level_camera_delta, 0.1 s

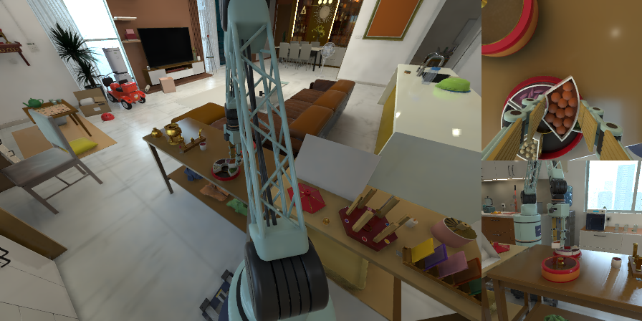R -37 691 833, 1 100 1, 51 0 -86, 57. Base. Camera 796, 0 64 76, 100 0 0

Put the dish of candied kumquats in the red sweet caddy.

R469500479499535501490
